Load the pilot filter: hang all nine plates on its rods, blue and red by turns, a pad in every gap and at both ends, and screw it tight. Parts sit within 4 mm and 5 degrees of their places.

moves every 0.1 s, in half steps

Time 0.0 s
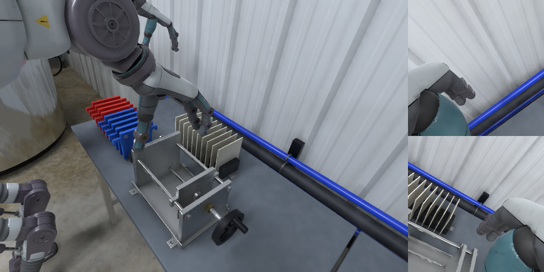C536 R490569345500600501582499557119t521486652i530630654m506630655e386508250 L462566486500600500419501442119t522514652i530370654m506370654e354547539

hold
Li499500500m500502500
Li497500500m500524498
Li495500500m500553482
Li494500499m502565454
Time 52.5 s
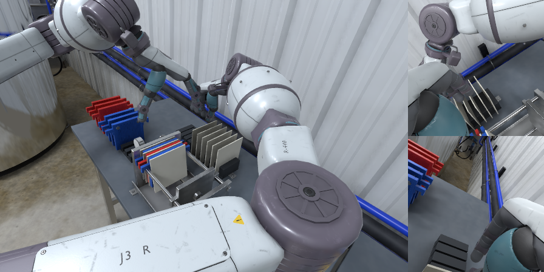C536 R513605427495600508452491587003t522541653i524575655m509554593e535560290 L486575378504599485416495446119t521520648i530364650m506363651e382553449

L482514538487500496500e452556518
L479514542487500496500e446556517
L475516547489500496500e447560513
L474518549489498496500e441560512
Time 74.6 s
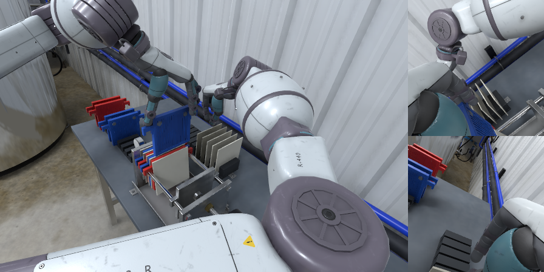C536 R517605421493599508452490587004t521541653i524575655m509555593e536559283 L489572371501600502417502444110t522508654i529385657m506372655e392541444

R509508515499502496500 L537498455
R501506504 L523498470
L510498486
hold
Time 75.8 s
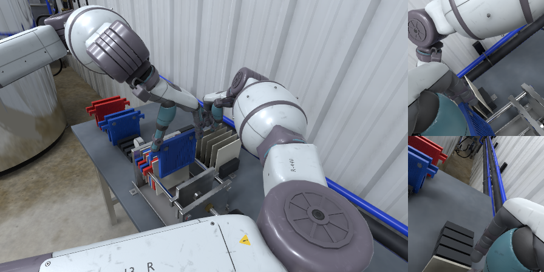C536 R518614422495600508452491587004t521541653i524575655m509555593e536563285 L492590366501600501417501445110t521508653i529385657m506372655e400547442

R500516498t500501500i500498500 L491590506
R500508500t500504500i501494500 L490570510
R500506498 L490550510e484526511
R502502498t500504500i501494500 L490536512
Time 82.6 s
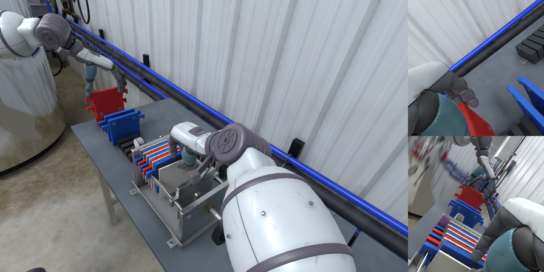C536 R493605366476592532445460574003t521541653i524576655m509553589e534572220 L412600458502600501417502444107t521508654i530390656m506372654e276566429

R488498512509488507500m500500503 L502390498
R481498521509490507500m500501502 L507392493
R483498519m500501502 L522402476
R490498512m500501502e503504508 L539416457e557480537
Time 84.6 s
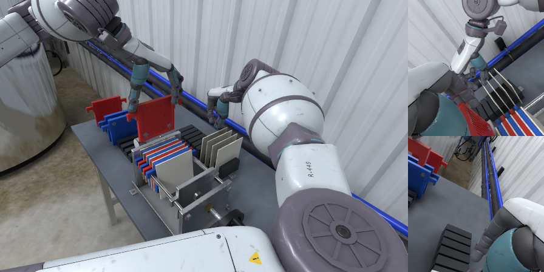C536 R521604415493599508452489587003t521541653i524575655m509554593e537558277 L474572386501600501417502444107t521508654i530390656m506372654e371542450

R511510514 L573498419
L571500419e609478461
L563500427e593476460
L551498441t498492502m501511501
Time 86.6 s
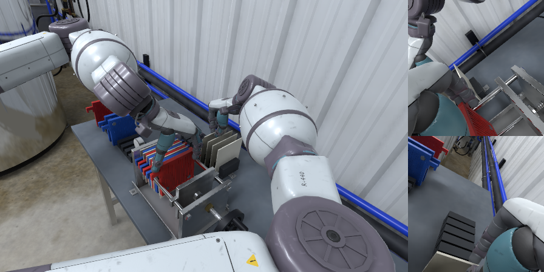C536 R523616416495600508454491588000t522546653i525569656m509554593e538563279 L492605366501600502417502445107t521509653i530390656m506372654e401553443

Rt500504500i500495500 L490520512
Rt500501499i500497499 L491514510
Rt501506498i501494498m500500498 L495508505
Rt501510496i502490496m500499496 L498506502t500494502m500508501
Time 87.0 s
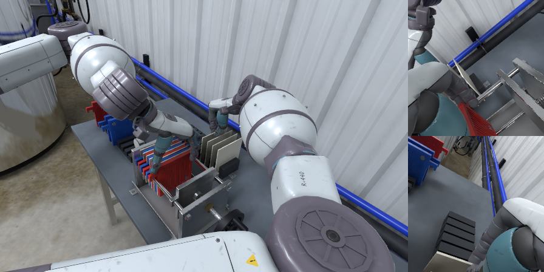C536 R523616416495600508454491588000t522547653i525567655m509554592e538563278 L490608367501600502417502445107t521509653i530390656m506372654e398556444

R500492500t501513496i502488495 L500506500t500498501m500503501
R500482500m500500496 Lt499500500m499500500
R500466500t501511497m500500496 Lt499500500i500499500m500499500
R500454500i502488496m500500496e498476500 Li500498500
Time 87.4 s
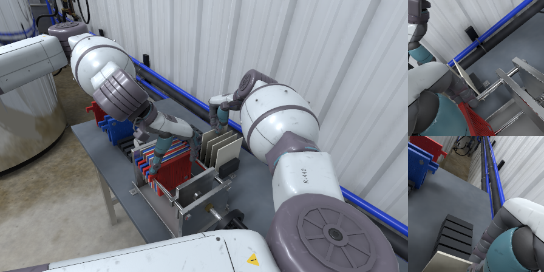C536 R523612416495600508454491588000t521548653i525566655m509554587e538562278 L490609367501600502417502445110t521510653i530390656m506371654e398556444

R500438500m500500496e497464505 L500496502t500501500m500499500
R498426500e496462501 L500492500t500503499i500496500m500497499
R498422500m500500496e495462507 L498482500t500507497i500489500m500493497
R500420500e495464505 L498472500t500511495i500481496m500491495
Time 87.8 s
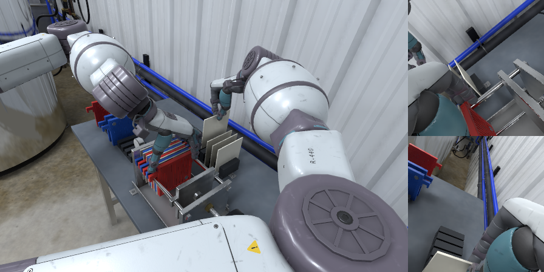C536 R523597416495600508454491588000t521548653i525566655m509554583e537554279 L490607367501600502417502445118t521513652i530382656m506367653e398555444

R500420498m500501497e494464503 L497460505t500507496i500483494m500494496
R499424494e494464503 L490456512i500491496m500498499
R493426485500496500500 L473456533i500492496m500501501
R487430472500492502500m500501499 L454462554i500493496m500502501
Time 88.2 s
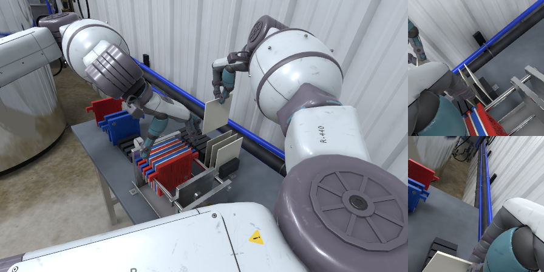C536 R522578414495600508452490587000t521548653i525566655m509555580e536547279 L486597372501600502417502445119t521520648i530371654m506362650e393550446

R482448454502490502500 L439480569i500493496m500502501e400498531
R478460441502490502500e507492448 L434494576t500500501e388506531
R474478431503488504500e508498440 L432500578e377516529
R474490427503488504500 L432500578e378518521
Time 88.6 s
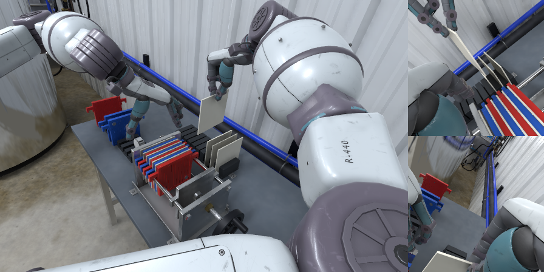C536 R517571401493599510445488583000t521548653i525566655m509556579e537545269 L472595389501600502417502445119t521521649i529369653m506364651e369552452

R474496427503488504500 L432498578e378516512
R471500426501488504500 L432500578500498500500e375518507
R471502426501486504500 L432500580e374518499
R472502428502486502500 L432500580e377520492
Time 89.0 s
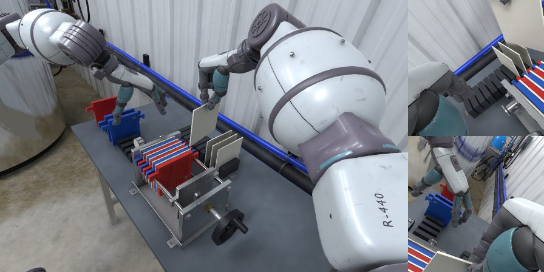C536 R511570385491599512438485577000t521548653i525566655m509556579e538548254 L457595406502600502417503444119t521520649i529369653m506364651e341556454

R472502428502488502500 L432502578e380520486
R473504425501488504500 L434506578e385518479
R473500425501488504500 L436518576500500500500
R472502428501488504500 L439534571
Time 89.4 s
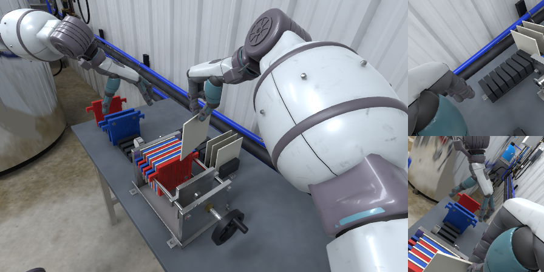C536 R504570369489598513432483571000t521548653i525566655m509556579e538551240 L443598423502600502417502444119t521520649i529369653m506364651e316560450

R475504437501488504500 L448544562
R481502448501490504500 L458542550
R487504462500494502500 L471536535
R491502473498496502500 L482526523
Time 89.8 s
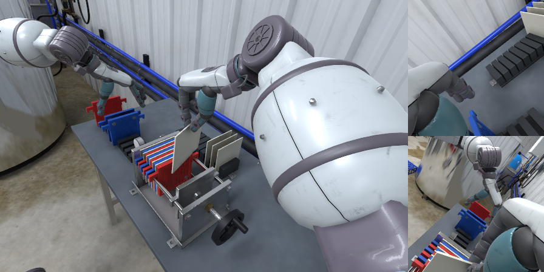C536 R500571359487598514428481567000t521548653i525566655m509556579e536554231 L435606432502600502417502444119t521520649i529369653m506364651e301565444

R496500487 L490514512
hold
hold
hold
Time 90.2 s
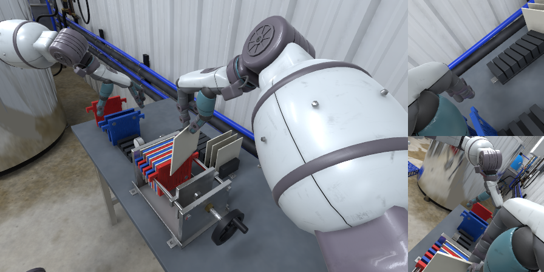C536 R500571358486598513428481567000t521548653i525566655m509556579e536554230 L434607433501600502417502444119t521520649i529369653m506364651e299566443

R499522504502498498500 L502518500
R495548507e501514494 L502536500
R491576510502500498500e501522492 L502540500
R491592510500502498500e501528494 L500532500
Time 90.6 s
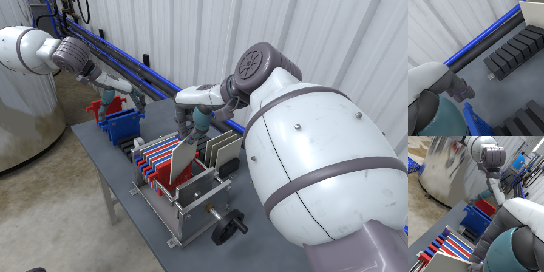C536 R499583360488598514428482566000t521548653i525566655m509556579e537557229 L434614433501600502417502444119t521520649i529369653m506364651e299568443

R491602510500516500500e499532480 L500520500
R490602510500532502500e495526470 L500514500t500496502i501504502m500502501e498500498
R489586508498538502500e492518467 L500510498t500493503i501507501m500505503e498492500
R491562506500538502500e491506473 L500502500500498498500t500490504i500508501m500508503
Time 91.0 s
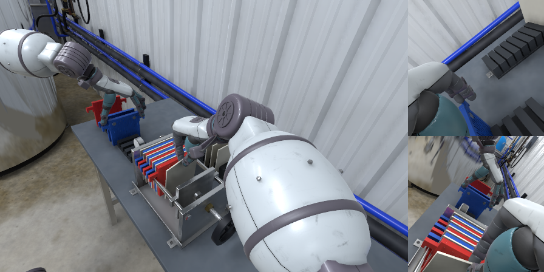C536 R497603362489598514444482581000t521548653i525566655m509556579e536563225 L434617433502600502417502444119t521516651i530376655m506367653e298568443

R495544505500530502500e494504479 L498506500t500489503i500506500m500510502
R498524502500520502500t502508497i502491497 Lt500489502i500504500m500511501
R500514502t501503499i501497499 Lt500498500i500501500m500501500
Rt500499500i499500500 Lt500494502i500502501m500502501
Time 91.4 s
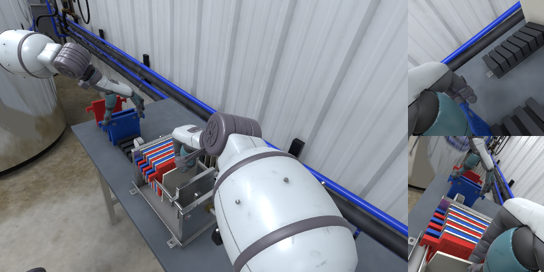C536 R496608363490598515454482587000t522548653i525567655m509556579e535563222 L434617433502600501418502443115t521511652i530380655m506372654e298568443

Ri499501500 Lt500489504i500505501m500504501
R500498500502500500500t500499500 Lt500487504i500507501m500506501
R500496500507496503500t500499500i500501500 Lm500507501
R502494498511490506500t500497500i500503500 L500500500t499491502m500508501
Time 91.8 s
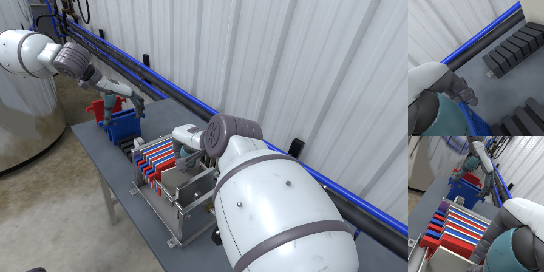C536 R496607363489598517454480586000t521546653i524568655m509556579e535564221 L434617433502600501418502443108t522507654i530387656m505370654e298568443

R503496495514488508500t500494500i499509500m500499504 L500490500
R501496496514488508500t500495500i499506499 L500476500m501509501
R498496498514488510500t500498500m500499509 L500456500
R498494500514488510500m500500506 L500436500
